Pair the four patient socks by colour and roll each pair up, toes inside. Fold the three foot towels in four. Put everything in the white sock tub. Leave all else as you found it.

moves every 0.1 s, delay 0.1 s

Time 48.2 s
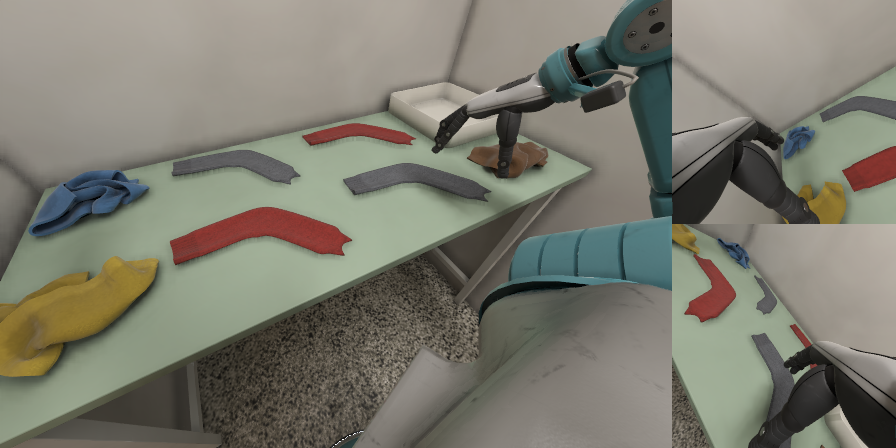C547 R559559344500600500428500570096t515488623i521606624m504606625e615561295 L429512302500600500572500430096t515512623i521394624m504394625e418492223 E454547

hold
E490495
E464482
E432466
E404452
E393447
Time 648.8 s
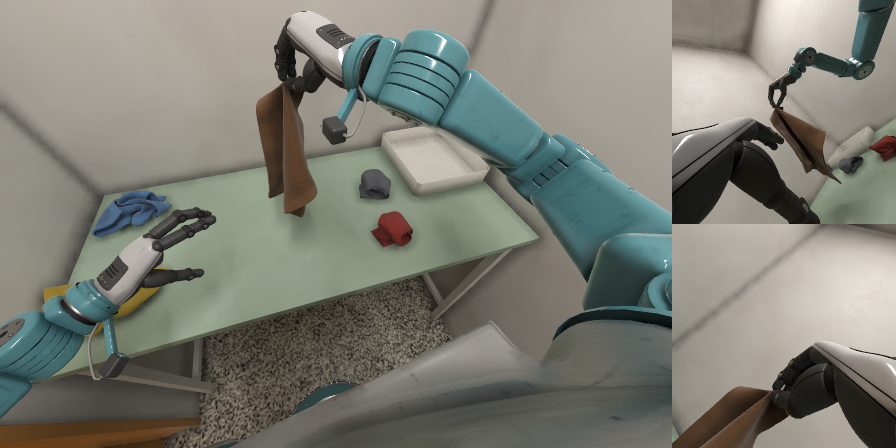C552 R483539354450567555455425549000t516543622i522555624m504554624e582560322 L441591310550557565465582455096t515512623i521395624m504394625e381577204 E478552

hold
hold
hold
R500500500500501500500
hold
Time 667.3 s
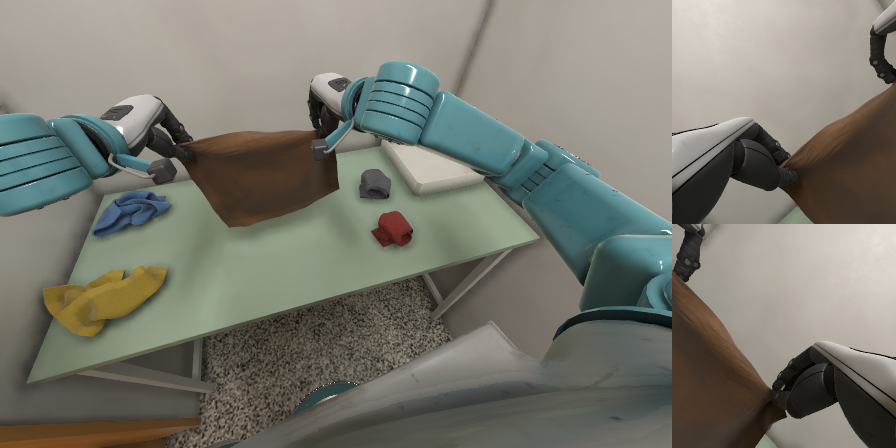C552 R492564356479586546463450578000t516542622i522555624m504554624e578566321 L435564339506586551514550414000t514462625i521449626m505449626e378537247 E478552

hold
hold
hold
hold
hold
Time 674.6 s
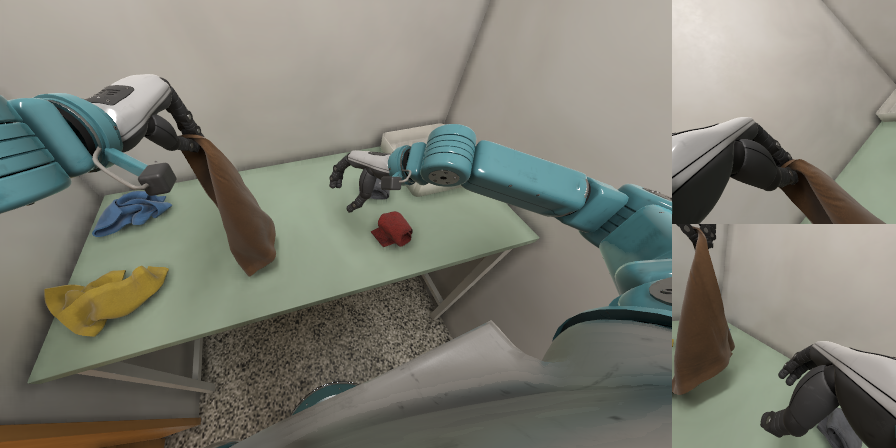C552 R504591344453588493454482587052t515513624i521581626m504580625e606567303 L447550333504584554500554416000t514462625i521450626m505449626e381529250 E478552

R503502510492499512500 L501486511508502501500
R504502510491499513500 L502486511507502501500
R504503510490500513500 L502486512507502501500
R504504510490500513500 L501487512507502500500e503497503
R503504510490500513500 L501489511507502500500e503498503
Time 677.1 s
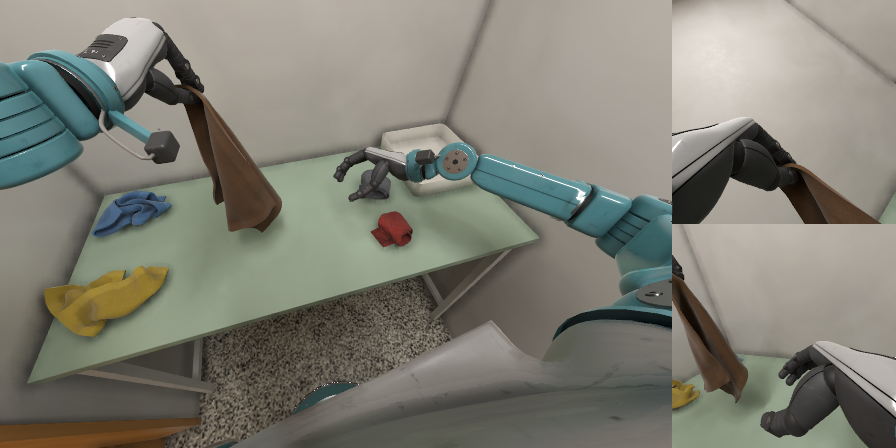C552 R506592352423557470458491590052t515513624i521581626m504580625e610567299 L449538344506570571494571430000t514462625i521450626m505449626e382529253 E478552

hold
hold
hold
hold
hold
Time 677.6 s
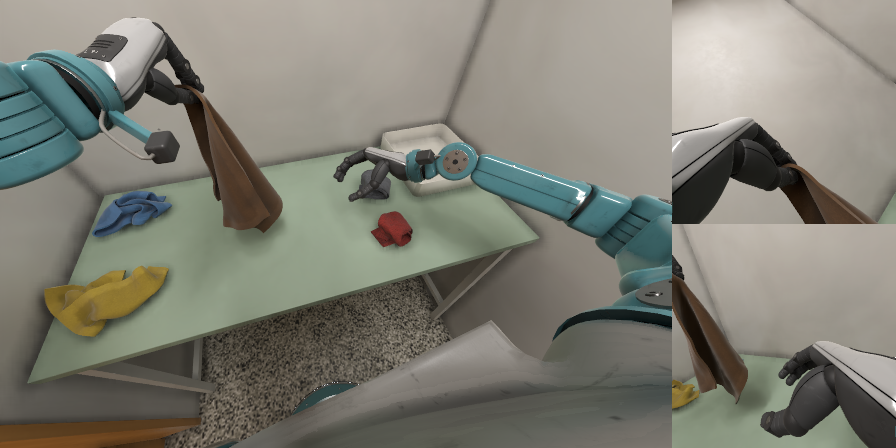C552 R506592352423557470458491590052t515513624i521581626m504580625e610567299 L449538344506570571494571430000t514462625i521450626m505449626e382529253 E478552

hold
hold
hold
hold
hold
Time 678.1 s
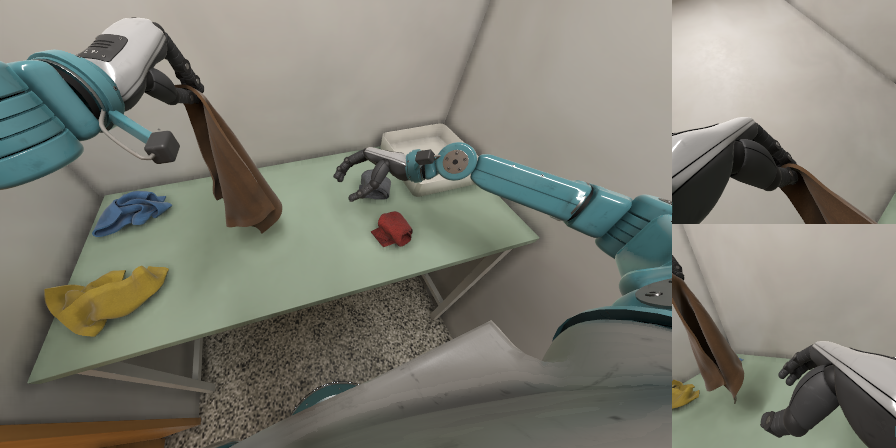C552 R506592352423557470458491590052t515513624i521581626m504580625e610567299 L449538344506570571494571430000t514462625i521450626m505449626e382529253 E478552

hold
hold
hold
hold
hold
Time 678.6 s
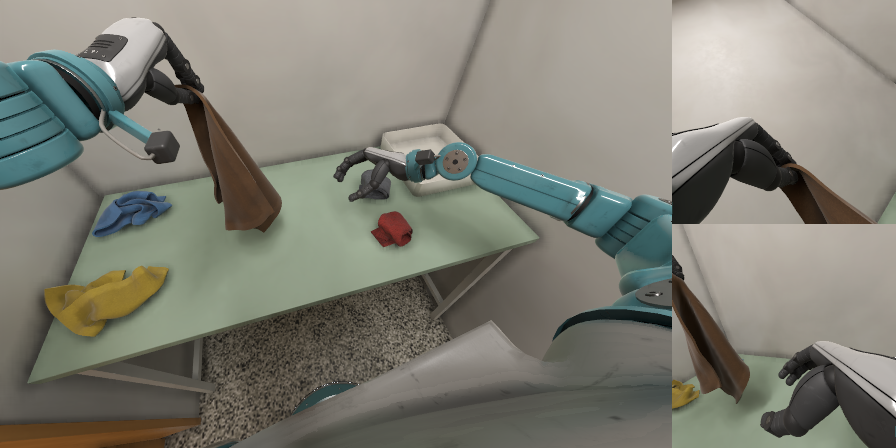C552 R506592352423557470458491590052t515513624i521581626m504580625e610567299 L449538344506570571494571430000t514462625i521450626m505449626e382529253 E478552

hold
hold
hold
hold
hold
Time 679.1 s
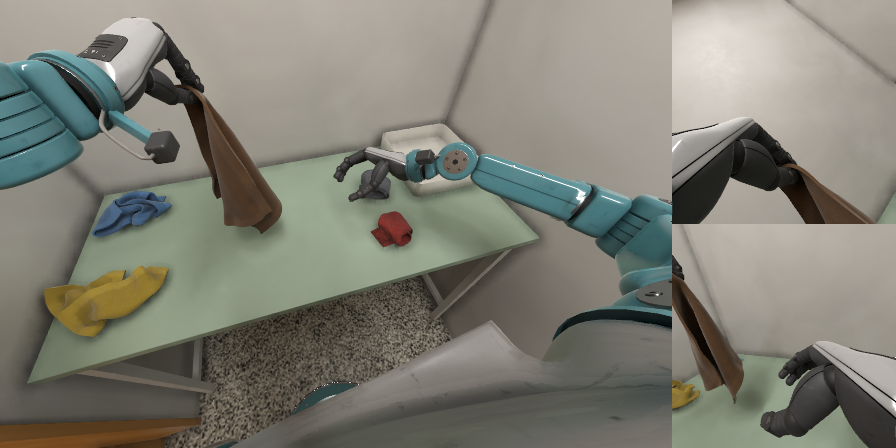C552 R506592352423557470458491590052t515513624i521581626m504580625e610567299 L449538344506570571494571430000t514462625i521450626m505449626e382529253 E478552

hold
hold
hold
hold
hold
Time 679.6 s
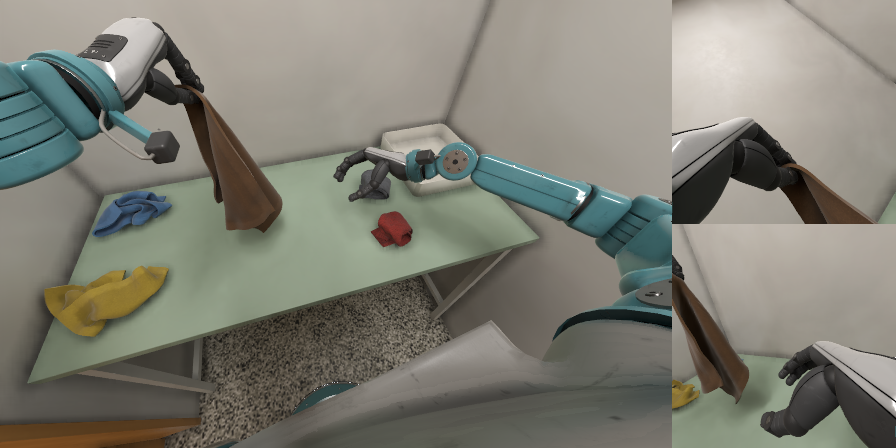C552 R506592352423557470458491590052t515513624i521581626m504580625e610567299 L449538344506570571494571430000t514462625i521450626m505449626e382529253 E478552

hold
hold
hold
hold
hold
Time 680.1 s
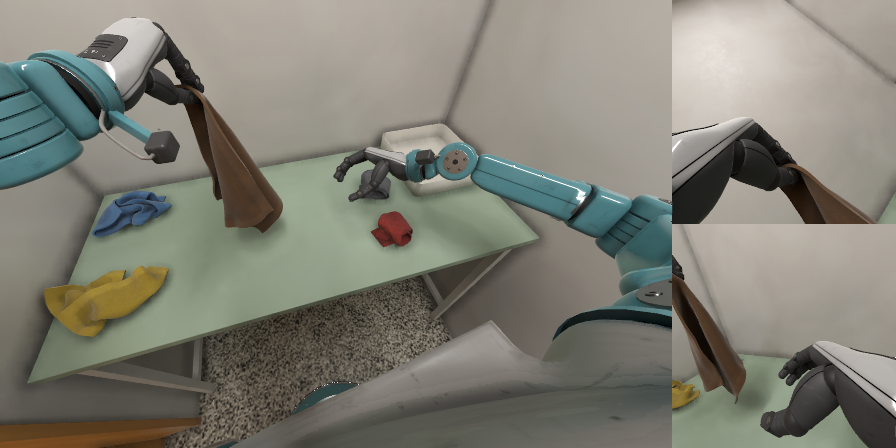C552 R506592352423557470458491590052t515513624i521581626m504580625e610567299 L449538344506570571494571430000t514462625i521450626m505449626e382529253 E478552

hold
hold
hold
hold
hold
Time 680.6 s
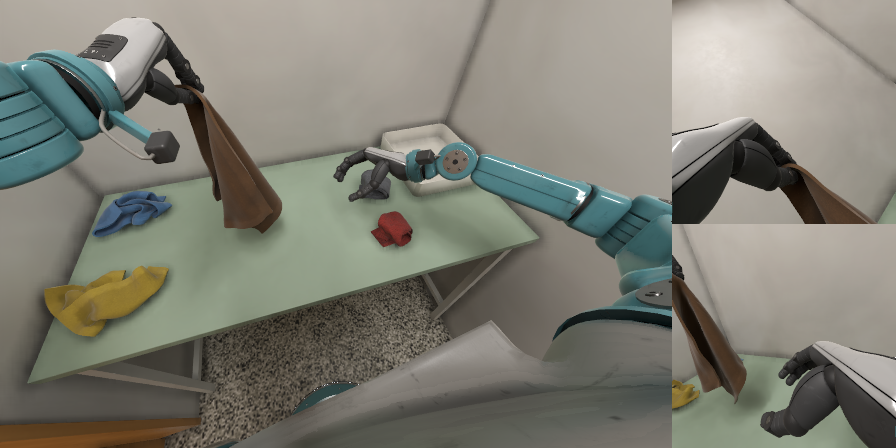C552 R506592352423557470458491590052t515513624i521581626m504580625e610567299 L449538344506570571494571430000t514462625i521450626m505449626e382529253 E478552

hold
hold
hold
hold
hold
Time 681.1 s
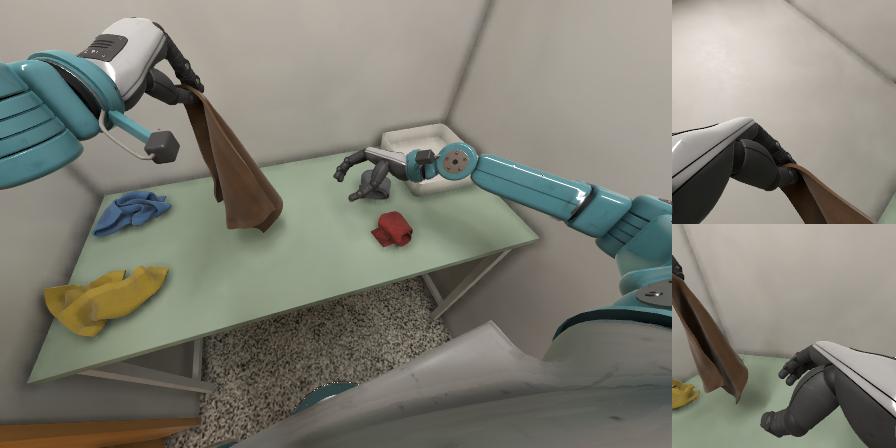C552 R506592352423557470458491590052t515513624i521581626m504580625e610567299 L449538344506570571494571430000t514462625i521450626m505449626e382529253 E478552

hold
hold
hold
hold
hold
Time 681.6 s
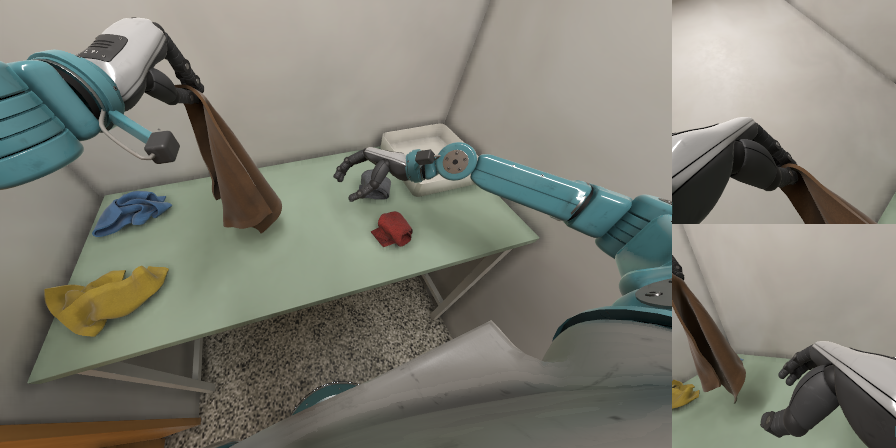C552 R506592352423557470458491590052t515513624i521581626m504580625e610567299 L449538344506570571494571430000t514462625i521450626m505449626e382529253 E478552

hold
hold
hold
hold
hold
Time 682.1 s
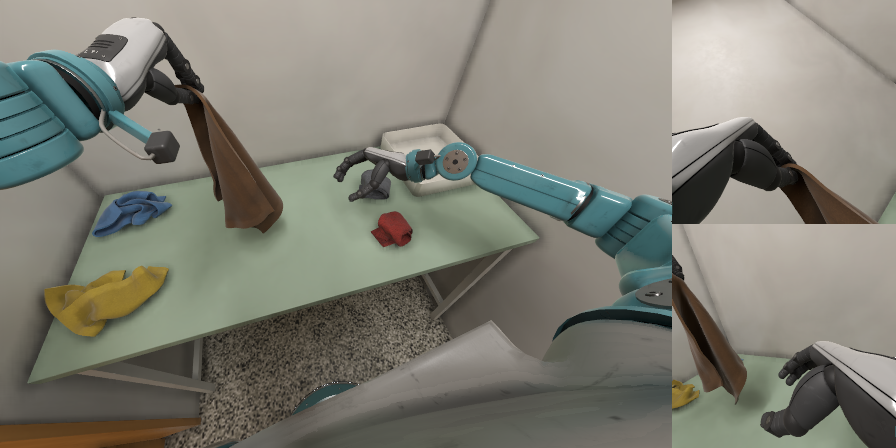C552 R506592352423557470458491590052t515513624i521581626m504580625e610567299 L449538344506570571494571430000t514462625i521450626m505449626e382529253 E478552

hold
hold
hold
R496500498499501501500t501503500i500498500m500498500
R492500496498502502500t501506500i500493500m500493500
R487500493498504504500i500489500m500489500
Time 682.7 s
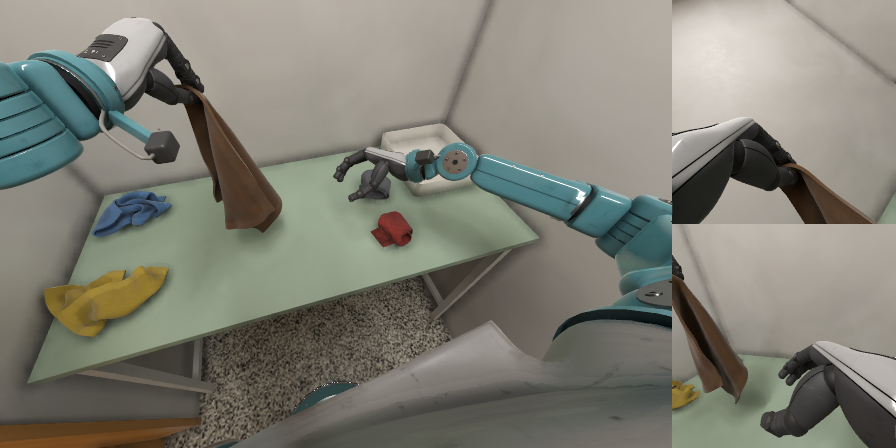C552 R506592351423556470459491591051t515514624i521580626m504580625e610567299 L449538344506570571494571430000t514462625i521450626m505449626e382529253 E478552

R482501491497506505500t500504500i500494500m500495500
R478501488496507507500t500503500i500495500m500496500
R476500487496508507500t500503500m500498500
R475500487496508508500t500503500e484532491
R475500488496509508500t500504500e479539486
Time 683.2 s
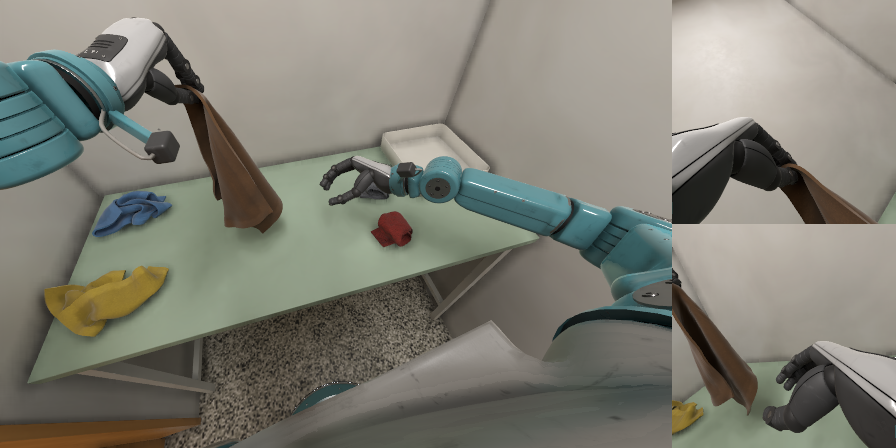C552 R496592347415547476469493595035t515520624i521570626m504570625e606574298 L449538344506570571494571430000t514462625i521450626m505449626e382529253 E478552

R475500488495509508500i500497499m500498500e474543481
R476500488495509507500t500501500i500500499m500499500 L500500500
R477500489496508507500t500501500i500501500m500501500
R480500490497507506500m500501500
R484500492498506505500
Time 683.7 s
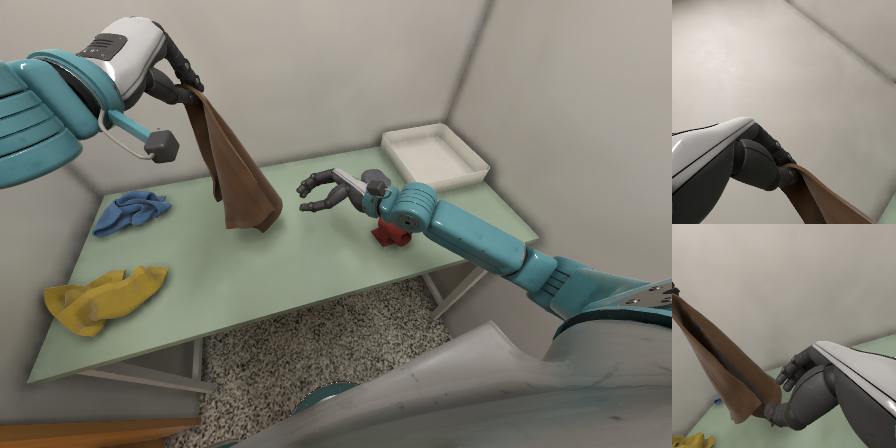C552 R483591341407533486485498599030t516524624i521568625m504569625e593594288 L449538344506570571494571430000t514462625i521450626m505449626e382529253 E478552

R489500494498504503500
hold
R498500499
hold
R500500500
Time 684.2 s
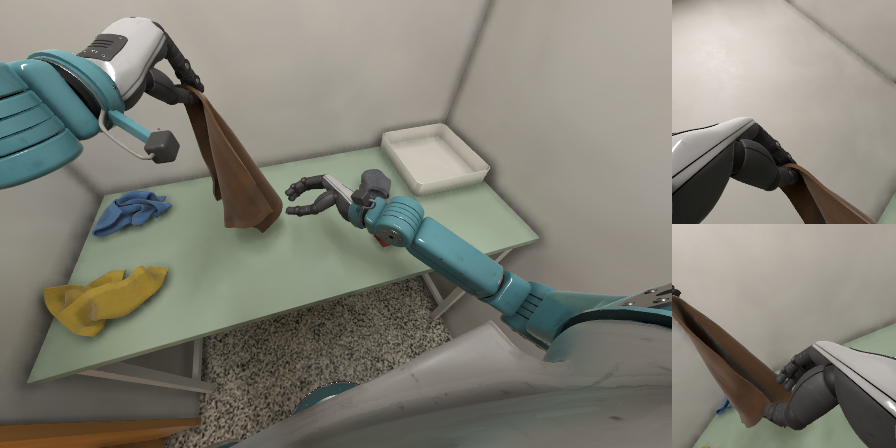C552 R478591339404528491491500600030t516524624i521569625m504569625e585602282 L449538344506570571494571430000t514462625i521450626m505449626e382529253 E478552

hold
R499501501
R497502500
R493502500
R490502500
R488503501501500501500
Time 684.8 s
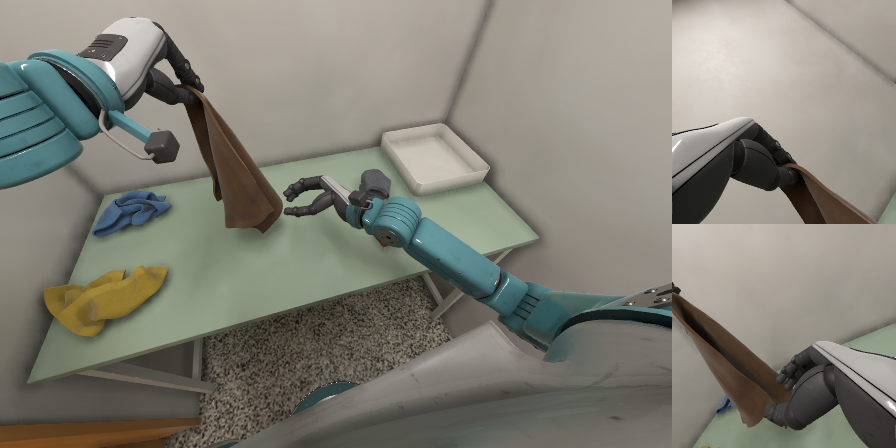C552 R476592339404528491491500600030t516524624i521569625m504569625e584602282 L449538344506570571494571430000t514462625i521450626m505449626e382529253 E478552

R486504500
R485504500
R485504499
R486504499
R485504498
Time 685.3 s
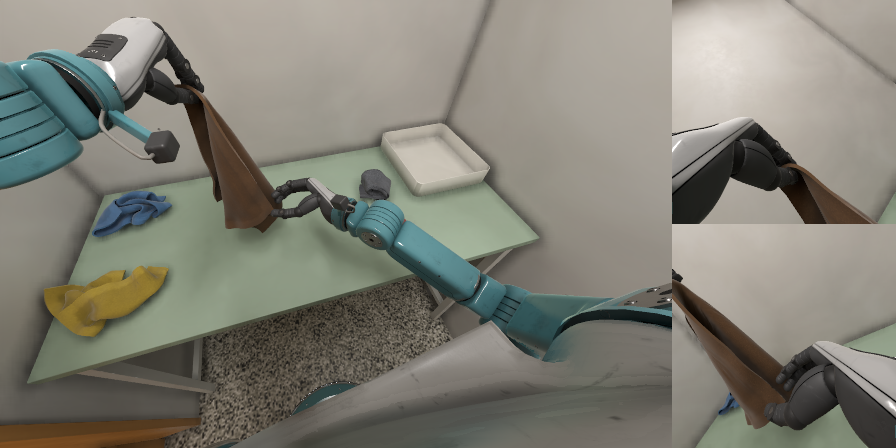C552 R469594339404527491491499600030t516524624i521569625m504569625e576605282 L449538344506570571494571430000t514462625i521450626m505449626e382529253 E478552

R486504498500499500500
R487503498500498500500
R490503498500498500500
R492502498
R495501499500499500500
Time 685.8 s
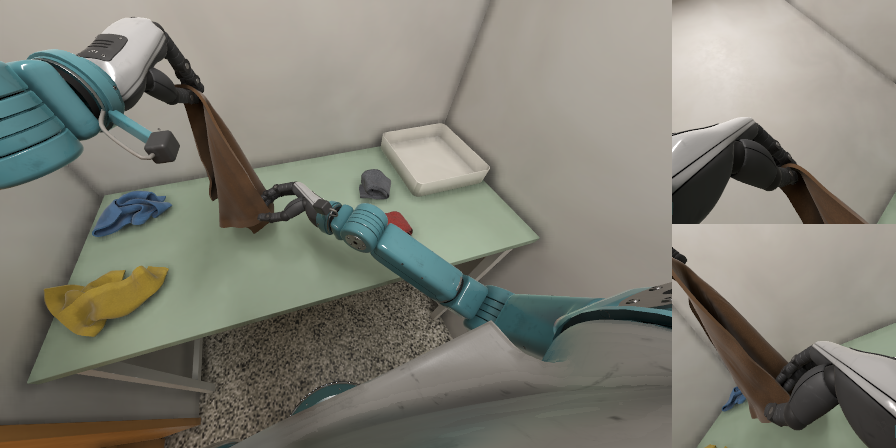C552 R462595338404527489489499599030t516524624i521569625m504569625e570606283 L449538344506570571494571430000t514462625i521450626m505449626e382529253 E478552

hold
hold
hold
hold
hold
